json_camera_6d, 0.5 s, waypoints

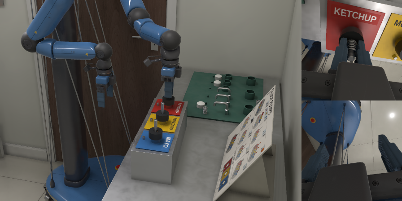R -199 -7 1785, -1 88 47, -25 45 -86, 94. L 73 -30 1619, -1 88 47, -22 46 -86, 19. Base. Camera 925, 1 -88 -47
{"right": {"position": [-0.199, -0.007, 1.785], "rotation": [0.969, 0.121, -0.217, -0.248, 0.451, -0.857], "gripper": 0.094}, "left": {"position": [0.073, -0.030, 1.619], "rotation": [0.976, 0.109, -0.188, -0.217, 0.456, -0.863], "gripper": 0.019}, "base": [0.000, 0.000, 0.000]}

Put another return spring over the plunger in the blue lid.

{"right": {"position": [-0.199, -0.007, 1.785], "rotation": [0.969, 0.122, -0.217, -0.248, 0.451, -0.857], "gripper": 0.094}, "left": {"position": [0.073, -0.033, 1.617], "rotation": [0.976, 0.110, -0.188, -0.217, 0.456, -0.863], "gripper": 0.034}, "base": [0.000, 0.000, 0.000]}
